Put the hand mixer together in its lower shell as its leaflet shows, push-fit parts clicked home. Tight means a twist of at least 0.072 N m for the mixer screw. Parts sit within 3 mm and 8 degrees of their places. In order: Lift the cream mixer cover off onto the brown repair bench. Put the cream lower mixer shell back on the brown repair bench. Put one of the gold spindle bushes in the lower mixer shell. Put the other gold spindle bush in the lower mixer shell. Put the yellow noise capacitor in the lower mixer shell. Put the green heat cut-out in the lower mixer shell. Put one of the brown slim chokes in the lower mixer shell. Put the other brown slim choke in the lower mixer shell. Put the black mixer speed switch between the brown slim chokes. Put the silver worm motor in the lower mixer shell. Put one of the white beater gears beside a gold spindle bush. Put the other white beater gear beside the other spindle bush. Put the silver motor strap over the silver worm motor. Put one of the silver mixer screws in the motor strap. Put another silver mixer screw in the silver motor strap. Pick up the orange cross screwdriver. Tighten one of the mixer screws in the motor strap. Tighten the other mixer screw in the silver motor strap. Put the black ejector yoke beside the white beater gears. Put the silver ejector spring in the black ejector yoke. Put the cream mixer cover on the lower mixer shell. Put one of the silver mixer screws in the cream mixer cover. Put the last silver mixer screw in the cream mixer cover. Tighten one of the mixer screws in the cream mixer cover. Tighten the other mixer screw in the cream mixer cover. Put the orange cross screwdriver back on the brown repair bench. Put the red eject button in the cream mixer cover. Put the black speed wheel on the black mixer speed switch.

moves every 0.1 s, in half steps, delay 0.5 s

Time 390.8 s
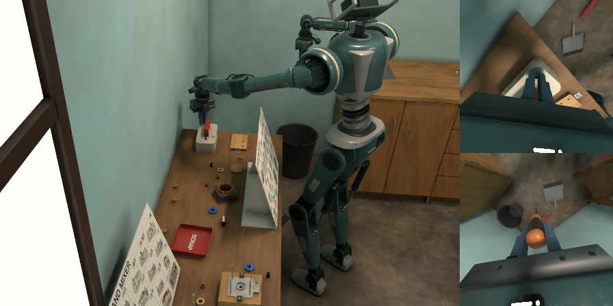C534 R602762847500600500442500418030e675707832 L474801747500600500589500545008e516721690

L497508499
L498502501
hold
hold
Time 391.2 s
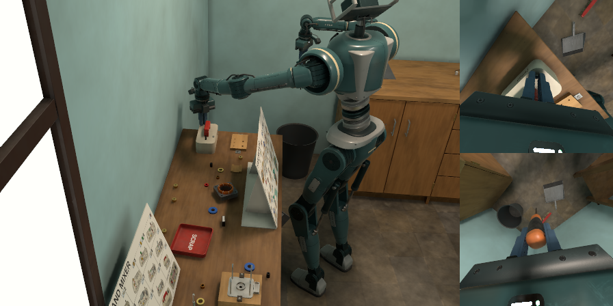C534 R602762847500600500442500418030e675707832 L474802747501600500589500545008e516722690

hold
hold
hold
L499502498500500500510
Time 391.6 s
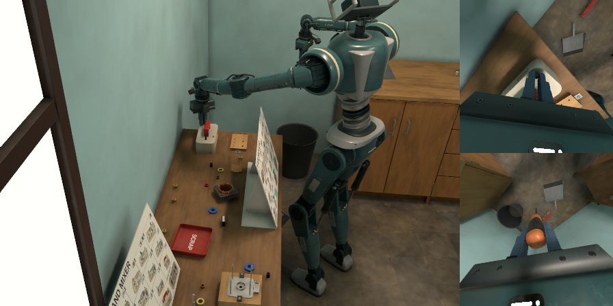C534 R602762847500600500442500418030e675707832 L474802747501600500589500545008e516722691

L499502498500500500505
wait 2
L498498501
L498490501
L500476500
L501458497
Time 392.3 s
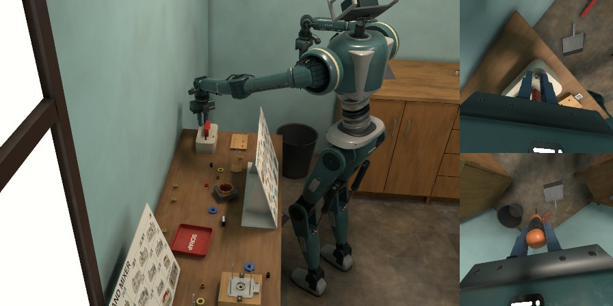C534 R602762847500600500442500418030e675707832 L474802747501600500589499545014e516722691

L502440499
L504418498
L508402494
L517392488500500500500
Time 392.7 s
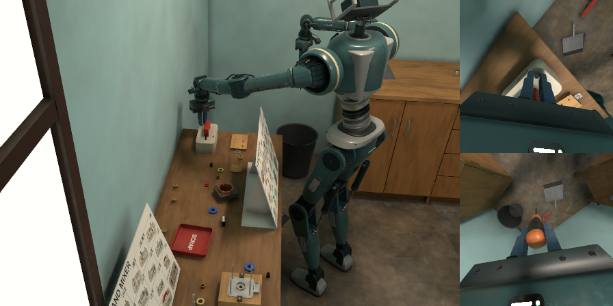C534 R602762847500600500442500418030e675707832 L473800747501600500589500545013e516722690

L526388484
L537390479
L546394475
L553400470
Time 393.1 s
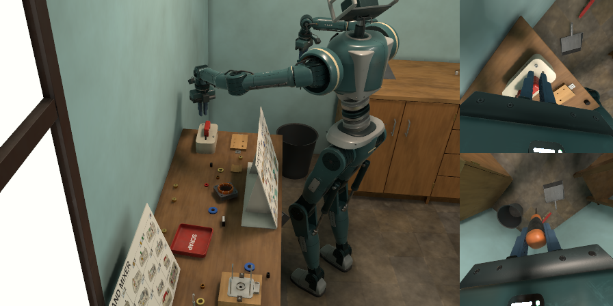C534 R602762847500600500442500418030e675707832 L474785746500600500589500545013e513715685

L556402469
L562406466
L567410464
L567420464
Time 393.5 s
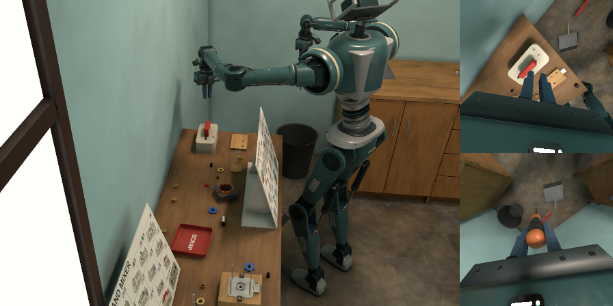C534 R602762847500600500442500418030e675707832 L481761743500600500589500545013e510705675

L562436466
L551460471
L537484479
L522498490
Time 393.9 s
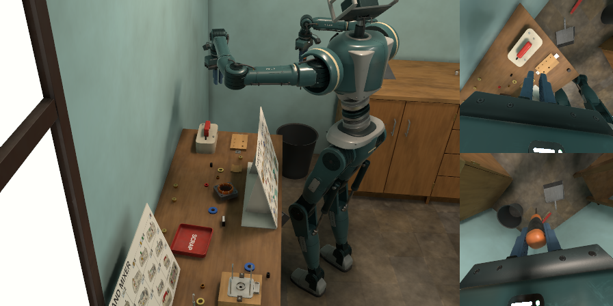C534 R602762847500600500442500418030e675707832 L494739736500600501589500546013e511698665

hold
hold
L500500500
hold
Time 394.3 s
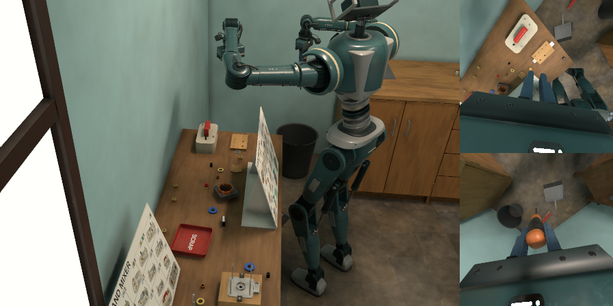C534 R602762847500600500442500418030e675707832 L506727729500600501589500546013e512694658

B500500501
B500500506
B500500515
B500500526
B500500537
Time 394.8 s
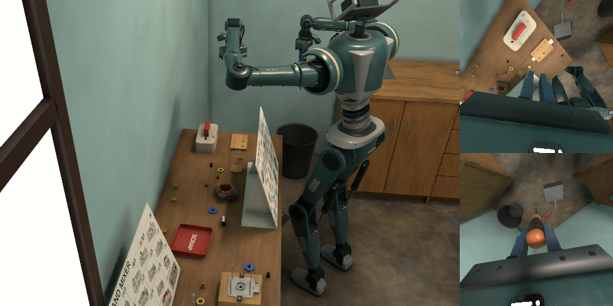C534 R602762847500600500442500418030e675707832 L508727728501600500589499546013e512694656

B500500546
B500500553
B500500560
B500500567
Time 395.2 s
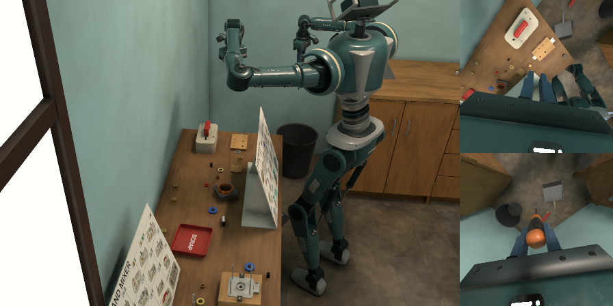C534 R597762846500600500445500417030e672707833 L507727724501600500588499548013e513694654

B500500572
B500500575
L500500500498500501500 B500500577
B500500578
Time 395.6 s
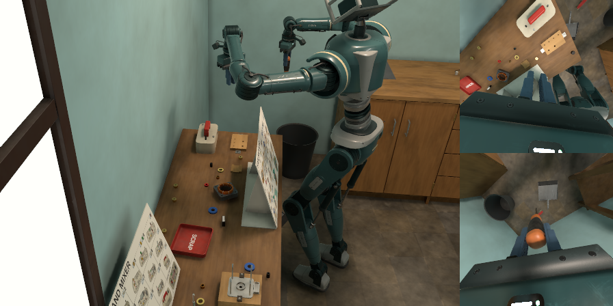C534 R577762838500600500458500409030e655707836 L506727704501600500579499561013e522694637

B500500577
B500500574
B500500570
B500500566
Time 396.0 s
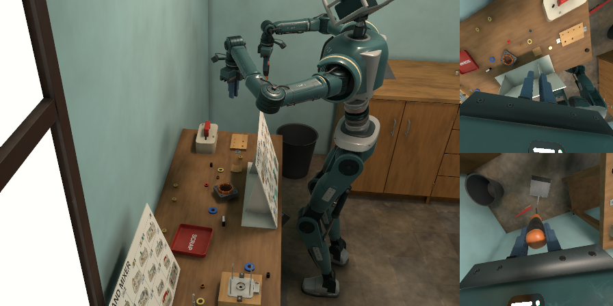C534 R548762821500600500479500402030e626707837 L510727675500600500564499577013e539694614

B500500560
B500500553
B500500544
B500500534
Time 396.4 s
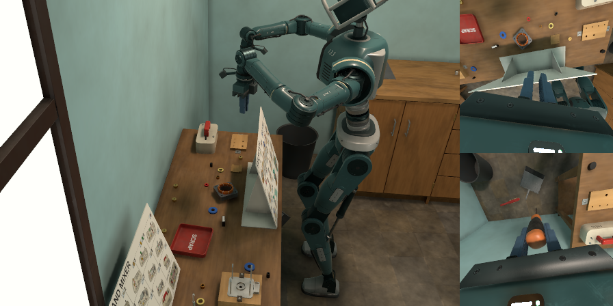C534 R524762797500600500503500400030e595707830 L520727646500600500544500590013e564693593

B500500525
B500500515
hold
B501504500
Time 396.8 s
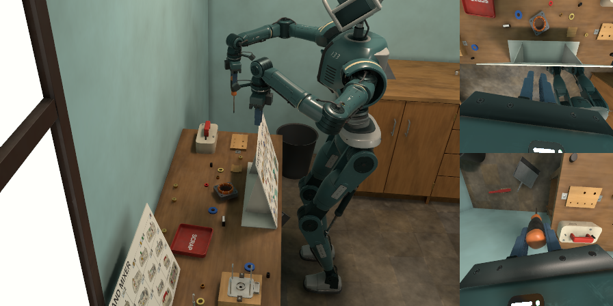C534 R509762775500600500521500402030e572707820 L533727626500600500527500596013e586693581

B503511499
B504517500
B506523500
B507527500
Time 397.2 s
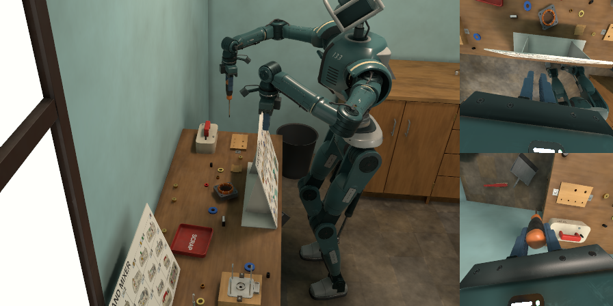C534 R505762767500600500527500404030e563707814 L538727619500600500521500598013e596693578

B508530500
B508533500
B508534500
B508534500
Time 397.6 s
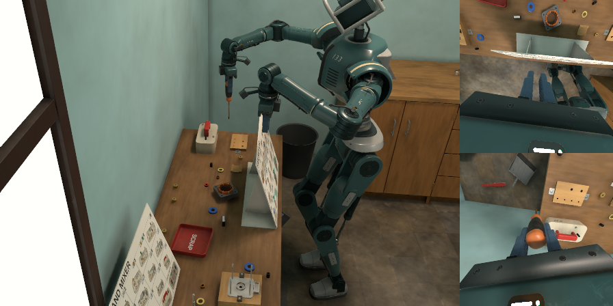C534 R504762762500600500527500404030e562707810 L537727614500600500521500598013e596693574

B508532500
B508529499
B507525499
B505520500
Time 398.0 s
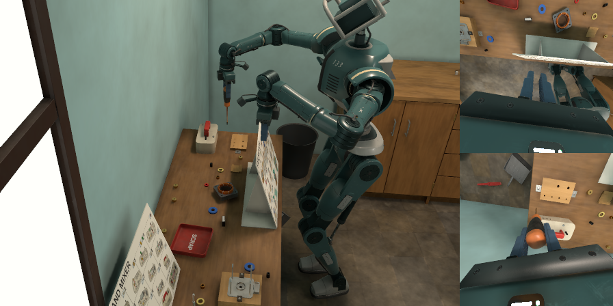C534 R502762748500600500527500404030e560707797 L535727600500600500521500598013e594693560

B504515500
B502509500
hold
hold
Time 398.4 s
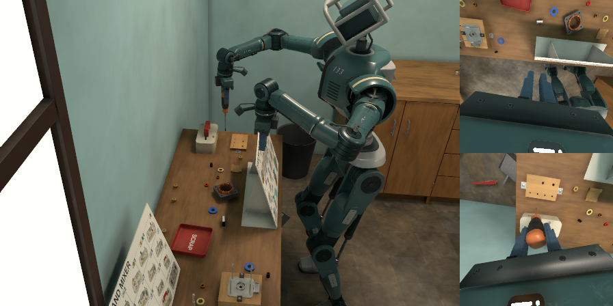C534 R500762733500600500527500404030e558707782 L533727586500600500521500598013e591693545

R501496502500490500500
R500492500500478500500
R499488498500466500500
R499484498500454500500
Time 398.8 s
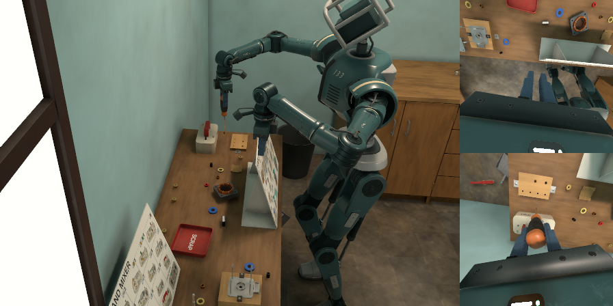C534 R499762727500600500527500404030e557707775 L532727580500600500521500598013e590693538

R497484499499440498500
R495484498499428498500
R494484496500422500500
R493484494500420500500
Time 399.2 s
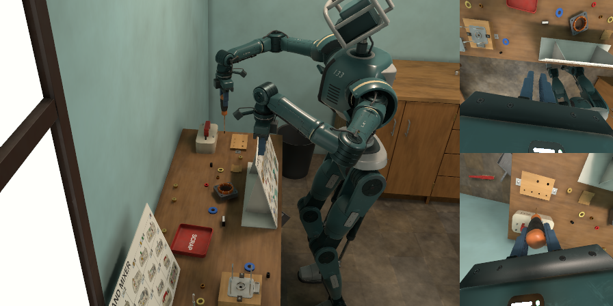C534 R499761728500600500538500407030e558707775 L532727580500600500521500598013e590693538

R490488493499420498500
R490492493499420498500
R490494493500420500500
R489494494500418500500
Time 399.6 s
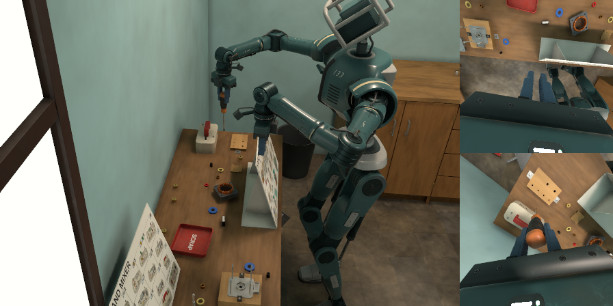C534 R499757728500600500577500436030e557705775 L532727580500600500521500598013e590693538

R488494492499418498500
R488496492499418498500
R488498492500418500500
R488498492500420500500
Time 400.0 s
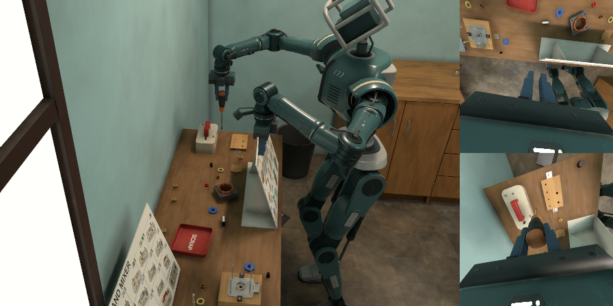C534 R497755726500600500600500492030e555704773 L532727580500600500521500598013e590693538

R487498490500422500500
R488498492502424499500
R488500492502430499500
R488500492499440498500e490494487
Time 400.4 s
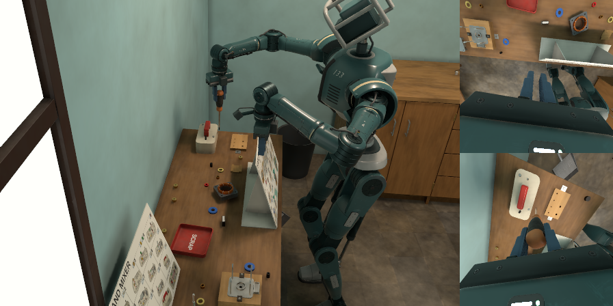C534 R494754724500600500585500553030e553704771 L532727580500600500521500598013e590693538

R488500492499448498500e493494490
R490502493500456500500e491496489
R493506494500466500500
R494510496500478500500
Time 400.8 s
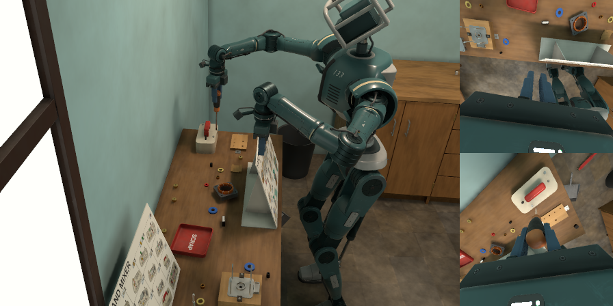C534 R491754722500600500541500591030e551703768 L532727580500600500521500598013e590693538

R497512499500488500500
R500510500
R500506500
R500504500
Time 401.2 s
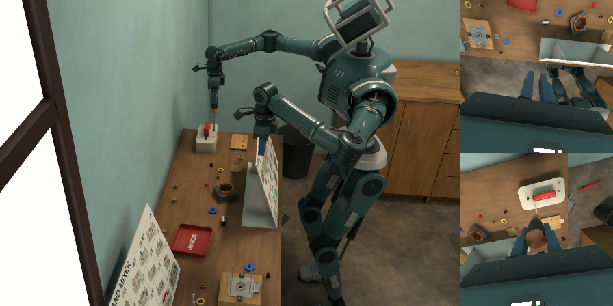C534 R489754721500600500504500600030e549702765 L532727580500600500521500598013e590693538

hold
hold
hold
hold
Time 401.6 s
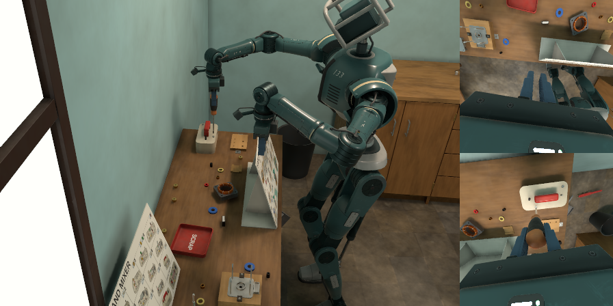C534 R488756721500600500496500600030e549703765 L532727580500600500521500598013e590693538

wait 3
R500504500
R501512497
R501516497
R500512500
R500508500500520500500
R499506498501558502500
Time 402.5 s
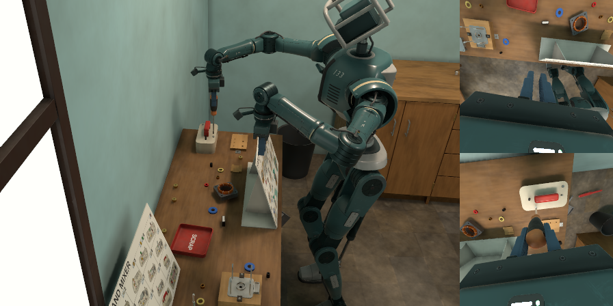C534 R488757721500600500496500600030e549703765 L532727580500600500521500598013e590693538

R500506496501584502500
R498506496499590503500
R498508496498590501500
R497508497498590501500
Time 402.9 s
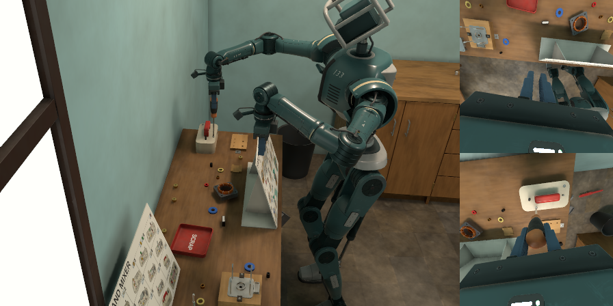C534 R488760720500600500499500600030e549705765 L532727580500600500521500598013e590693538

R498508496499590503500
R497506499499592503500
R497506499499592503500
R497506499498592501500
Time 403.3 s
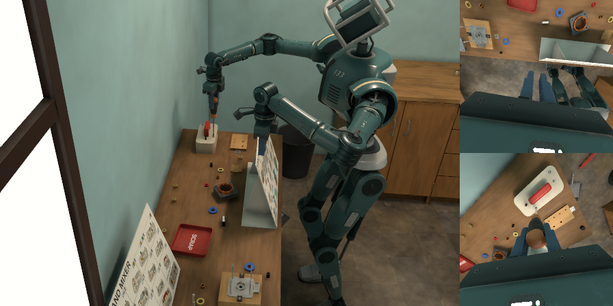C534 R488760720500600501557500582030e548706764 L533727580500600500521500598013e590693538

R496508500498592501500
R496508500498592501500
R498508501499590503500
R498508501499590503500
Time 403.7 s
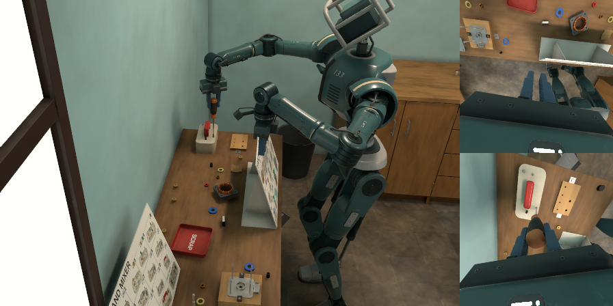C534 R488760719500600501596500526030e548707763 L533727580500600500521500598013e590693538

R498508501498590501500
R498508501498590501500
R498508501498592501500
R499508503498592501500
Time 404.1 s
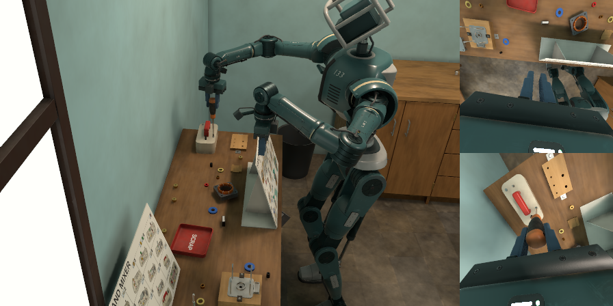C534 R487760719500600500591500458030e548708762 L533727580500600500521500598013e590693538

R501508502498590501500
R501508502498592501500
R501508502498592501500
R501508502498590501500
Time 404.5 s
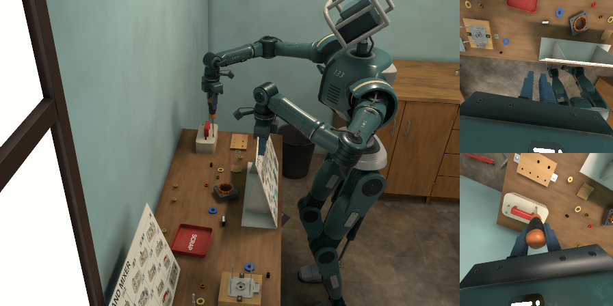C534 R486760720500600501542501409030e548708762 L533727580500600500521500598013e590693538

R503508501498590501500
R503508501499592503500
R503508501499592503500
R503508501496590502500
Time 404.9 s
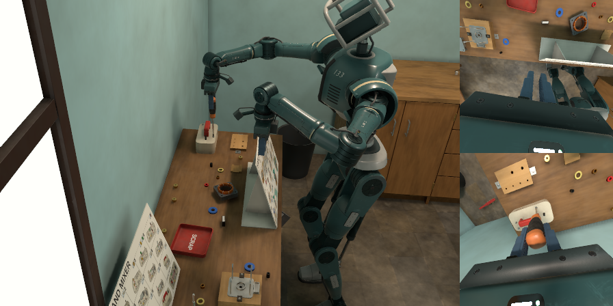C534 R486761721500600501473501404030e548710762 L533727580500600500521500598013e590693538

R503508501496592502500
R503508501499592503500
R502508499501590502500
R502508499500590500500
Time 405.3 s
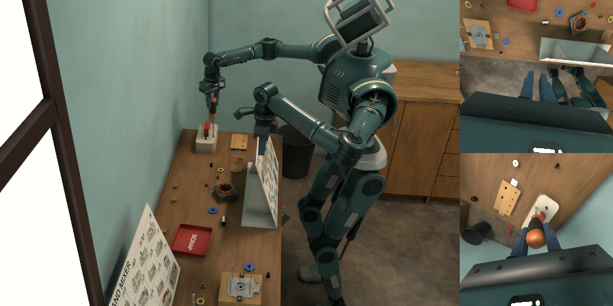C534 R487761721500600501418501443030e548711762 L533727580500600500521500598013e590693538

R502508499500568500500
R502508499498530501500
hold
hold
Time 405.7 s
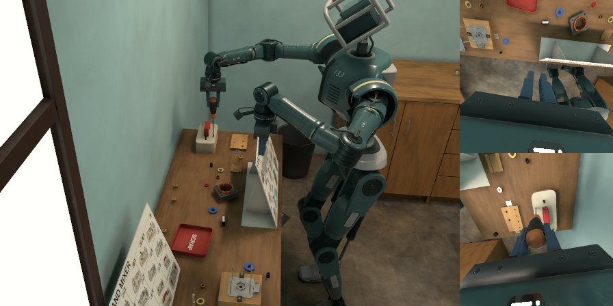C534 R487761721500600500400500509030e549712763 L533727580500600500521500598013e590693538

R500506500
R500500500
R500492500499492498500
R500492500499450498500
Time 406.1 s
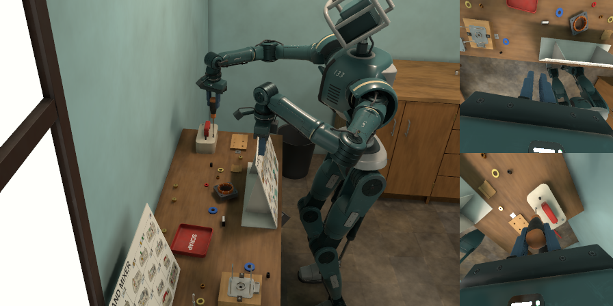C534 R488761721499600500412499547030e549713763 L533727580500600500521500598013e590693538

R498494501499406498500
R496498502499388498500
R496500500499384498500
R497500497500382500500
R497498497500384500500
R498500496500384500500
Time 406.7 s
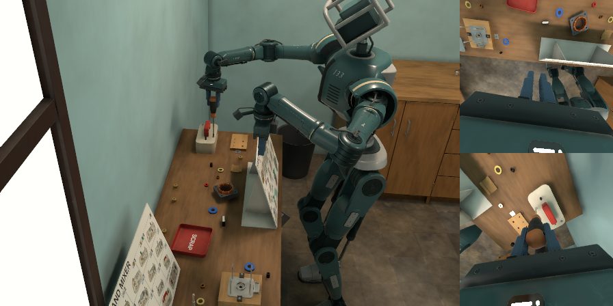C534 R488760721500600500405500532030e549713763 L532727580500600500521500598013e590693538

R498500496499384498500
R499498498499384498500
R500500496499384498500
R501500497500384500500
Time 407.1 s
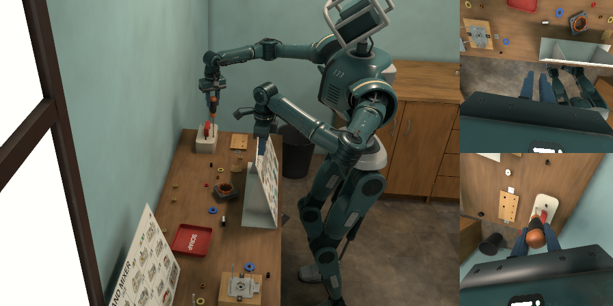C534 R487760721500600500415500447030e549711763 L532727580500600500521500598013e590693538

R501500497499384498500
R503500497499384498500
R503500497499384498500
R504498498499384498500
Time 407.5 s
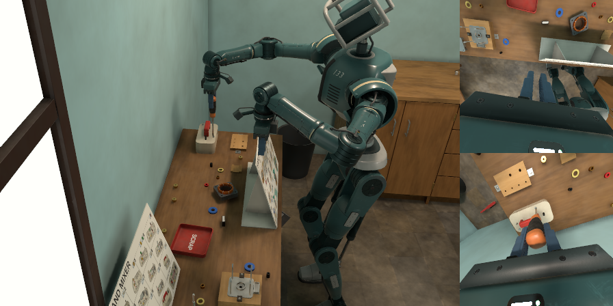C534 R486759720500600500488500401030e548710763 L532727580500600500521500598013e590693538

R504498500499384498500
R504500500500384500500
R503500503499382498500
R503500503501382497500
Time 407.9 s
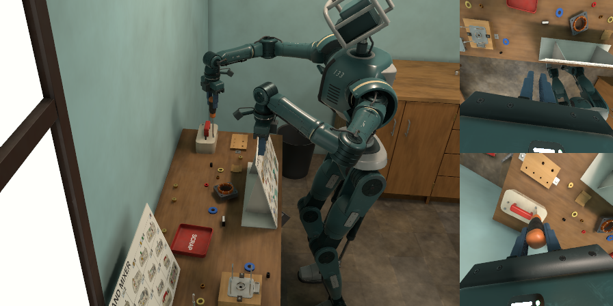C534 R487760719500600500570500428030e548709763 L532727580500600500521500598013e590693538

R503500503499384498500
R502500504499384498500
R502498504499392498500
R501498502500434500500
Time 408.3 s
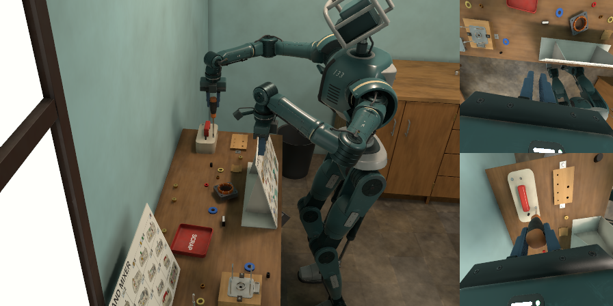C534 R488759719500600500600500509030e548708763 L532727580500600500521500598013e590693538

R500500500500478500500
hold
hold
hold
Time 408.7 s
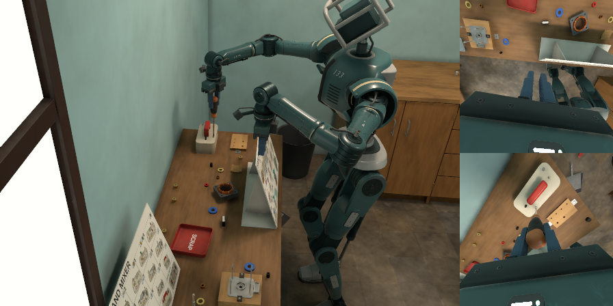C534 R488760720500600500555500584030e549707764 L532727580500600500521500598013e590693538

hold
R499498498
hold
hold
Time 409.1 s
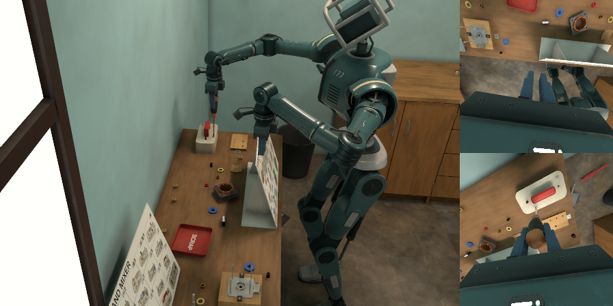C534 R488760720500600500528500596030e549707764 L532727580500600500521500598013e590693538

hold
R500508500
R499514503500506500500
R498514501501548502500
R497514499501594502500
R497514499501612502500
R497514499501616502500
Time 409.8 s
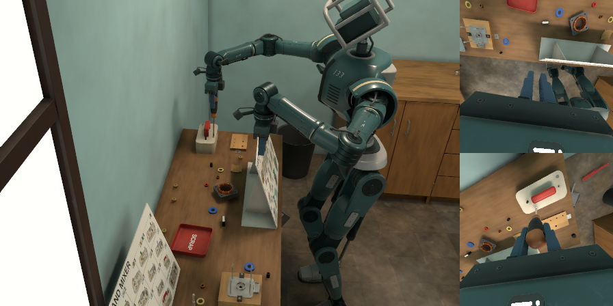C534 R488759720500600500528500596030e549707764 L532727580500600500521500598013e590693538

R498514501501618502500
R498514501500618500500e499502498
R496514502500616500500
R498514501500616500500
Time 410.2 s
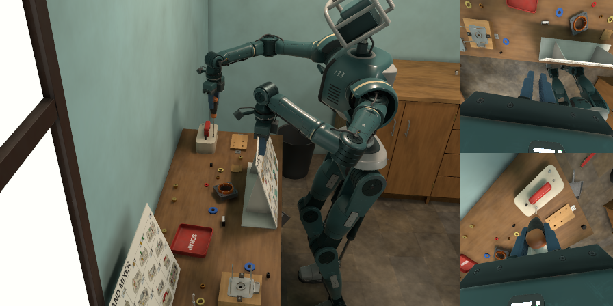C534 R488760720500600500560500580030e549707764 L533727580500600500521500598013e590693538

R498514501501618502500
R498514501499618503500
R499514503498618501500
R499514503498616501500
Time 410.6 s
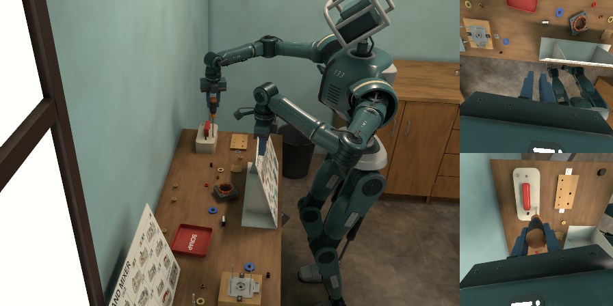C534 R487760719499600500600501504030e548708763 L533727580500600500521500598013e590693538

R499514503498616501500
R501514502498618501500
R501514502497618503500
R501514502497616503500
